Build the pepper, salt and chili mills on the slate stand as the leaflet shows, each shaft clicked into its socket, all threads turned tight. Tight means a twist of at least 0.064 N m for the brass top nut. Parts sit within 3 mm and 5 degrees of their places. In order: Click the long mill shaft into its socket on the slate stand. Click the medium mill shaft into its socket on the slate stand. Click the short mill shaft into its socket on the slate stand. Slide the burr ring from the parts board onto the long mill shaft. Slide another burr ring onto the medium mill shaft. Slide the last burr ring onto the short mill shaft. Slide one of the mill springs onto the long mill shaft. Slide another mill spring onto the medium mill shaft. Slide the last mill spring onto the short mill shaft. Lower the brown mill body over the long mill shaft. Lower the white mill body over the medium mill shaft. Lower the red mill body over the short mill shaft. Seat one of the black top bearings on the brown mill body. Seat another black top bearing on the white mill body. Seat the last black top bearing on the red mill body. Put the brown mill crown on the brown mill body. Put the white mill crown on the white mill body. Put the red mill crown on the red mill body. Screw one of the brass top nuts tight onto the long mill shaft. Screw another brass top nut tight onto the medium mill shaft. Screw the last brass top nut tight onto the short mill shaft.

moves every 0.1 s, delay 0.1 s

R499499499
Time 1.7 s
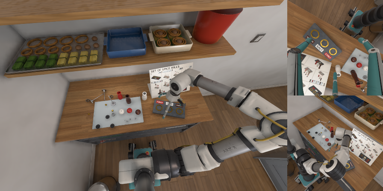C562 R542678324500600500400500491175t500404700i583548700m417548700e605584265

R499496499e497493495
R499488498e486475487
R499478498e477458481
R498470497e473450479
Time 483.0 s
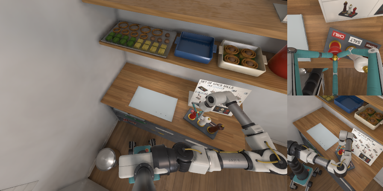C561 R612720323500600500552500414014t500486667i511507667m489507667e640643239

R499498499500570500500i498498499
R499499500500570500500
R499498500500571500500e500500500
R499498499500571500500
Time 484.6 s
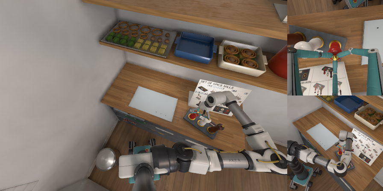C561 R612720323500600500450500587014t500486667i511507667m489506667e640641239

hold
hold
R499498499500499500500t500501499m501499499
R499498499500495500500t500499500i499500500m501500500
R499498499500476500500i501500500m499500500
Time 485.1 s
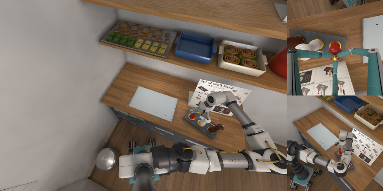C561 R612720323500600500454500589014t500486667i512507667m488507667e640641239

R499499498500456500500t500498500i502501500m498501500
R499499498500440500500t500498500i502501500m497501500
R499499499500433500500t500498500m498501500e500501499
R498498499500430500500i501501500
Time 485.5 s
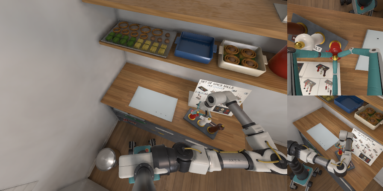C561 R612720323500600500422500563019t500484667i513508667m487508667e640641239

R498498499500430500500m499501500
R499499499500430500500
R499499499500430500500i501500500e500502500
R499499499500429500500
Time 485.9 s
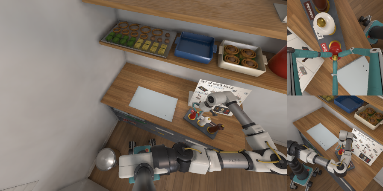C561 R612720323500600500401500487021t500483667i514509667m485509667e640641239

R499498499500429500500
R499499499500429500500
R499498499500430500500e500502500
R499499499500430500500
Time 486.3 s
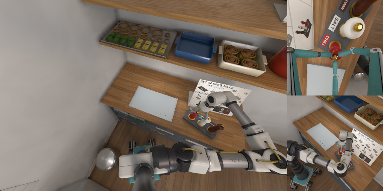C561 R612720323500600500443500418022t500483667i515509667m485509668e640642239

R499498499500430500500
R498499499500430500500
R498499499501429500500e500503498
R498499499501429500500
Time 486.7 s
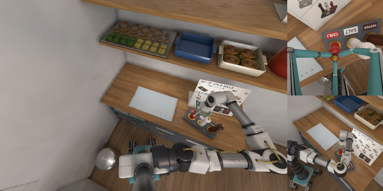C561 R612720323500600500521500402022t500483667i515509667m485509668e640643239

R499498499500429500500
R499498499500430500500
R499498499500430500500
R499499499500430500500
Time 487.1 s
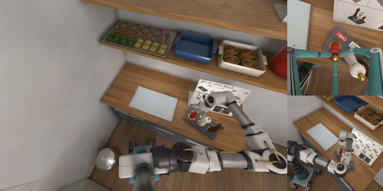C561 R612720323500600500581500441022t500483667i515509667m485509668e640643239

R499499498500430500500e500502499
R499499499500430500500
R499499499500430500500
R499498499500429500500
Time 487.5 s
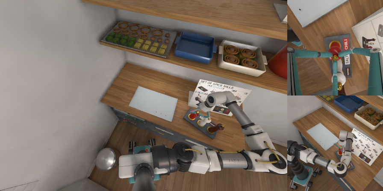C561 R612720323500600500596500529022t500483667i515509667m485509668e640644239

R499498499500429500500
R498498499500429500500e500502500
R499499499500434500500
R499499499500453500500
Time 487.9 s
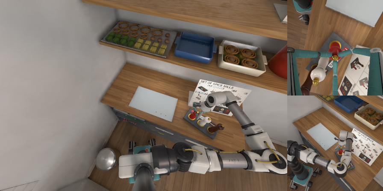C561 R612720323500600500544500590022t500483667i515509667m485509668e640644239

R499499499500475500500
hold
hold
hold
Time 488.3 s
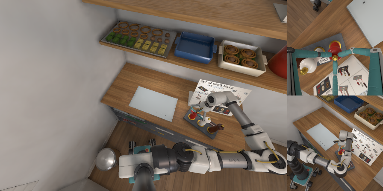C561 R612720323500600500504500600022t500483667i515509667m485509668e640644239

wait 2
Rt500505500i496498500m504497500
hold
Rt500505500i496498500m504498500
Rt500499500i499500500m501500500
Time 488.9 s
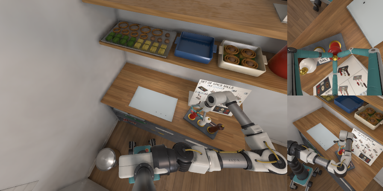C561 R612720323500600500503500600015t500486668i512507668m488507668e640644239

Rt500502498i497498498m503498498
Rt500504497i496498497m504498497
R499498499500512500500t500504498
R499498499500534500500i497498499
R499498499500554500500i497498499m503498499e500500498
R499498499500566500500
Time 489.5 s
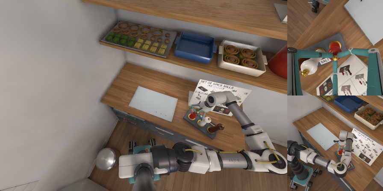C561 R612720323500600500516500599014t500487667i512507667m489507667e640644239

R499498499500569500500
R499498499500570500500
R499498499500570499500e500500500
R499498499500571499500
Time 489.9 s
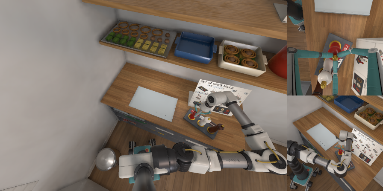C561 R612720323500600500581500558014t500487667i512506667m489507667e640643239

R498498499500571500500
R498498499501571500500
R499498499501570500500
R499498499500570500500i496499498m503496498e500500498
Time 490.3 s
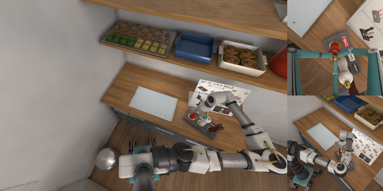C561 R612720323500600500598500480014t500487667i512506667m489507668e640643239

R499498499500570500500
R498498499500570500500
R498498499500570500500
R498498499500571500500
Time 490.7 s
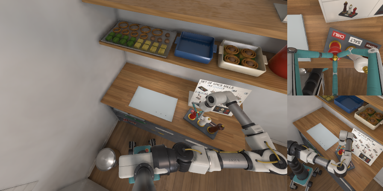C561 R612720323500600500560500420014t500487667i511507667m489506668e640643238

R499498499500571500500e500500499
R499498499500571500500
R499498499500570499500
R499498499500570499500
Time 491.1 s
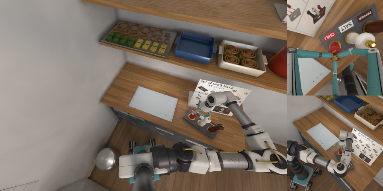C561 R612720323500600500472500404014t500487667i512507667m489506668e640643238

R498498499500570499500
R499498499500570500500e500500499
R499498499501571500500
R499498499500571500500
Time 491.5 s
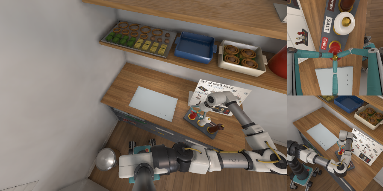C561 R612720323500600500416500446014t500487667i512507667m489506668e639642239

R499498499500571500500
R499498499500570500500
R499498499500570500500e500500499
R499498499500570500500
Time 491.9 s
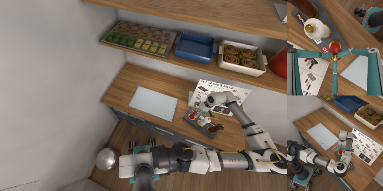C561 R612720323500600500403500525014t500487667i512507667m489506668e639641239

R499498499500558500500
R499498499500536500500
R499498499501516500500t500502500m503497497
hold
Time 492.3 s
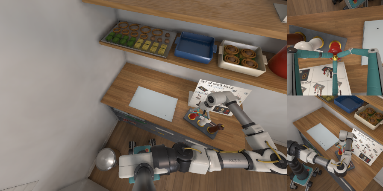C561 R612720323500600500450500587014t500487667i512507667m489506668e640641239

hold
hold
R499498499500499500500t500502499i497499498m502497498
R499498499500494500500t500501500i499500500m501499500
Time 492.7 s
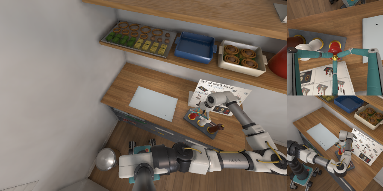C561 R612720323500600500454500589014t500487668i512507667m489506667e639641238

R499498499500476500500t500499500i501500500m499500500
R499498499500456500500t500498500i501501500m499501500
R499499499500440500500t500498500i502501500m498501500e500503500
R499499499500433500500t500498500i502501500m498502500
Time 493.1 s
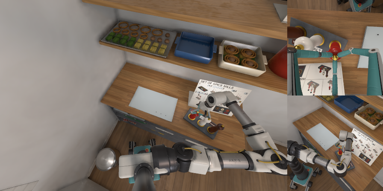C561 R612720323500600500435500576016t500485668i513507668m487507668e639641238

R498499499500430500500t500498500
R499499499500430499500
R498498499500429499500
R499499499500429499500e500503501
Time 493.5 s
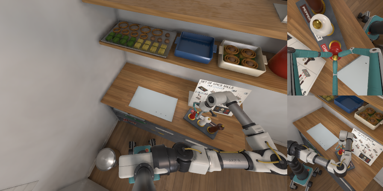C561 R612720323500600500400500497021t500483668i515508668m485508668e640642238

R499499499500429500500
R499499499500430500500
R499498499500430500500
R498498499500430499500
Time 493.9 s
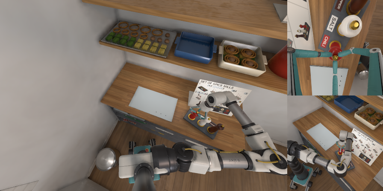C561 R612720323500600500435500424021t500483668i515508668m485508668e640642239

R498498499500430499500e500502500
R499499499500430500500
R499499499500430500500
R499499499500429500500
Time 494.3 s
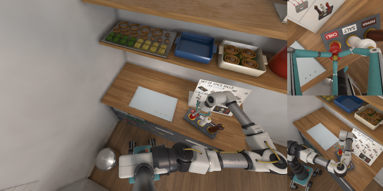C561 R612720323500600500511500401021t500483668i515508668m485508668e640643239

R499498499500429500500e500501499
R499498499500429500500
R499498499500430500500
R499499499500430500500
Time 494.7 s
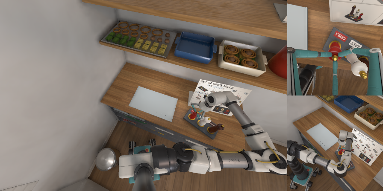C561 R612720323500600500574500433021t500483668i515508668m485508668e640643239

R498499499500430500500e501503497
R498499499500430500500
R499498499500429500500
R499498498500429500500
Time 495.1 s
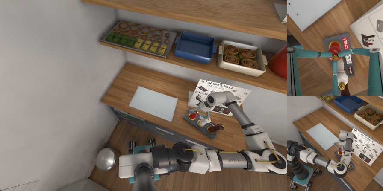C561 R612720324500600500598500519021t500483668i515508668m485508668e640644239

R499499498500430500500
R499499499500430500500e500502499
R499499499500430500500
R499498500500433500500
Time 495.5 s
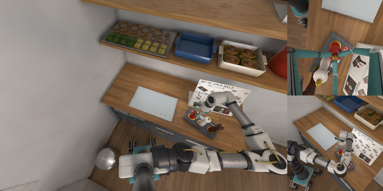C561 R612720323500600500553500585021t500483668i515508668m485508668e640644238

R499498499500452499500
hold
hold
hold
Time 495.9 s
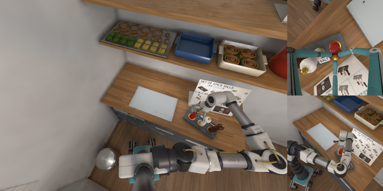C561 R612720323500600500504500600021t500483668i515508668m485508668e640644239

hold
R498499499500500500500
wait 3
Rt500504500i497498500m503499500
Rt500506500i495497500m504497500
Rt500506500m504497500
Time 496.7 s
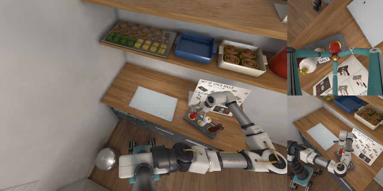C561 R612720323500600500503500600021t500483668i514508668m486508668e640644239

Rt500500499i499500500m500499500
Rt500503497i497498498m503498498
Rt500504497i496497497m504498497
R499499499500504500500
R499498499500523500500
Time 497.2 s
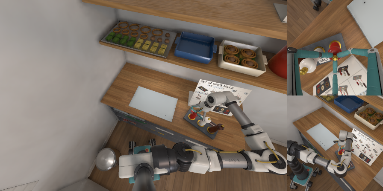C561 R612720323500600500503500600014t500486668i511506668m488507668e640644239

R499498499500545500500
R499498499500561500500i496499498e500501500
R499498499500568500500
R499498499501570500500
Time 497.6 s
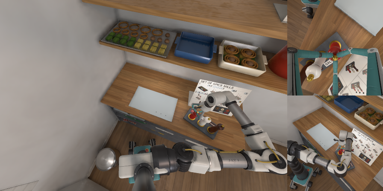C561 R612720323500600500533500594013t500487668i511505667m489507667e640644239

R499498499501571500500
R499498499501570500500
R499498499500570500500e500499499
R499498499500570500500
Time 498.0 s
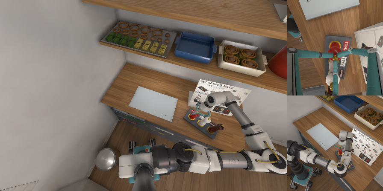C561 R612720323500600500591500540013t500487667i511506667m489508667e640643239

R499498498500571500500
R498498498501571500500e500501497
R498498498501571500500m503496498
R498498498501570500500
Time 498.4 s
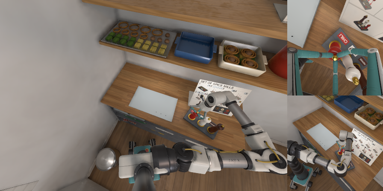C561 R612720323500600500592500460013t500487667i511506667m489508667e640643239

R498498498500570500500
R498498499500570500500
R498498499500570500500
R498498499500570500500
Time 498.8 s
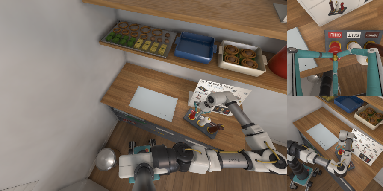C562 R612720323500600500524500403013t500487667i511506667m489507667e640643239

R498498499501570500500e500501497
R498498499501571500500
R498498499500571500500t500503499i495500497
R498498499500571500500
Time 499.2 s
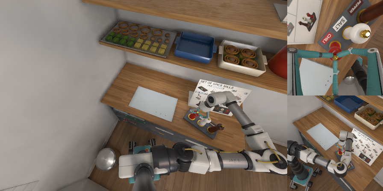C561 R612720323500600500454500411013t500487667i512506667m489507667e639643238

R498498499500570500500
R498498499500570499500
R498498499500570500500
R498498499500570500500e500501500
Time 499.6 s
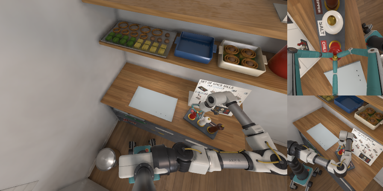C561 R612720323500600500403500474013t500487668i511506667m489507667e639642238

R498498499500571500500
R498498499500571500500
R499498499500567500500
R499498499500547500500
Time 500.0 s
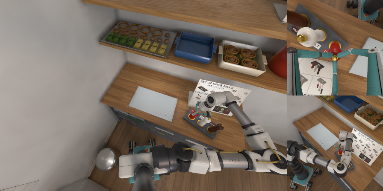C561 R612720323500600500421500562013t500487668i511507667m488506667e639642239

R499498499500525500500
hold
Ri497499499
hold
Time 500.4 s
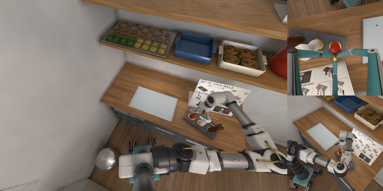C561 R612720323500600500453500588013t500487668i510507667m488507667e639641239

hold
R499498499500499500500t500502499i498499499m502499499
R499498499500495500500t500500499i500500499m501500500
R499498499500476500500t500499500i501501500m499500500
R499498499500456500500t500498500i501501500m498501500
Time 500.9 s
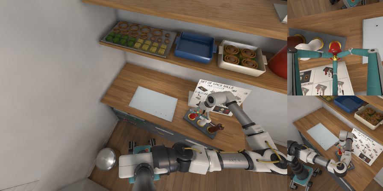C561 R612720323500600500450500587015t500486668i511507667m488507668e639641239

R498498499500440500500t500498500i502501500m498501500e500503500
R498499499500433500500t500497500i502501500m498502500
R498499499500430499500i502501500m499501500
R499499499500430499500
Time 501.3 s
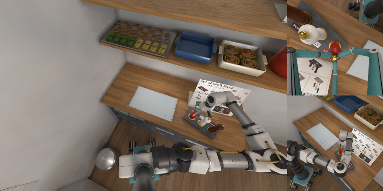C561 R612720323500600500407500537021t500483668i513508667m485508668e639641239

R499499499500430500500i501500500e500501500
R499499499500430500500
R499499499500429500500
R499499499500429500500e501503497
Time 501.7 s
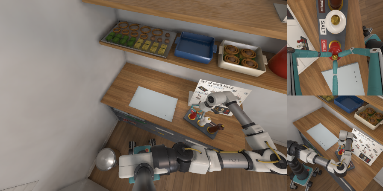C561 R612720323500600500410500457022t500482668i515509667m485509668e640642239

R499499499500430500500
R499499499500430500500
R499499499500430500500
R498499499500430500500
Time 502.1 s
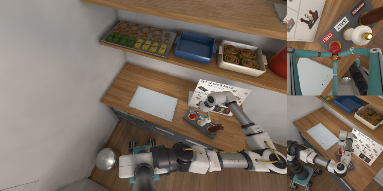C561 R612720323500600500471500404022t500482668i515509667m485509668e640643239

R498498499501430500500e500501497
R499499499501430500500
R499498499500429500500
R499499499500429500500
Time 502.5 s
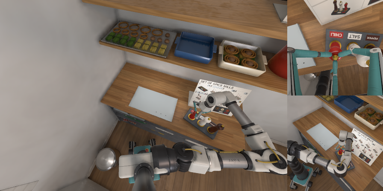C561 R612720323500600500550500413022t500482668i515509667m485509668e640643239

R499499499500429500500
R499499499500430500500e500502499
R499498499500430500500
R498498499500430500500
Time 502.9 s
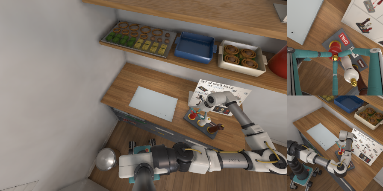C561 R612720323500600500598500478022t500482668i515509667m485509668e640643239

R499499499500430500500
R499499499500430500500e500501499
R499499499500430500500
R499498499500429500500
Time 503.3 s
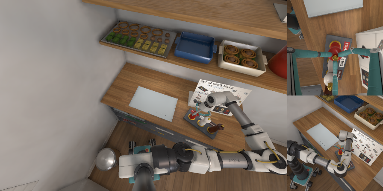C561 R612720323500600500583500557022t500482668i515509667m485509668e640643239

R499498499500429500500
R499498499500433500500e500501499
R499499499500453500500
R499499499500475500500
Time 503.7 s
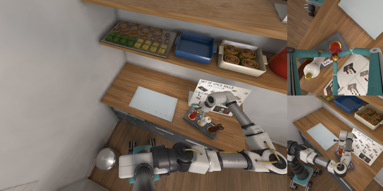C561 R612720323500600500516500599022t500482668i515509667m485509668e640644239

hold
hold
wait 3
Rt500506499i496498500m505497499
hold
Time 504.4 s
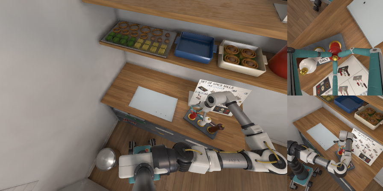C561 R612720323500600500503500600022t500482668i515509667m485509668e640644239

Rt500505500i496498501m505497500
Rt500501500i500499500m501500500
Rt500503498i497498498m504498498
R498499499i496498497m504498497
R498499499500512500500
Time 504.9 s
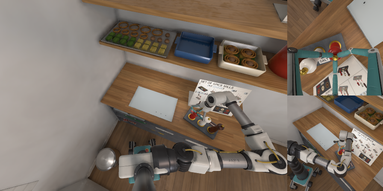C561 R612720323500600500503500600014t500487668i512507668m488507668e640644239

R498498499500534500500i497498499
R498498499500554500500t500502499i498499499m503498498e500501499
R499498499500566499500
R499498499500569499500
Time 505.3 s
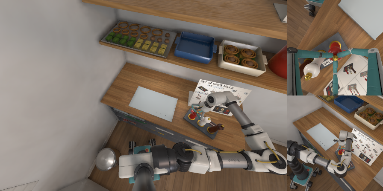C561 R612720323500600500533500594014t500487667i511507667m488507668e640644239

R499498499500570500500i497498498
R498498499501570500500t500503498i496498498
R499498499501571500500e500501497
R499498499500571499500
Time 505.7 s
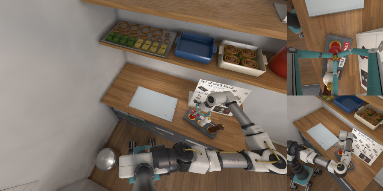C561 R612720323500600500591500541014t500487667i512507667m488507667e640643238

R499498499500571500500
R499499499500570500500
R499498499501570500500
R499498499500570500500
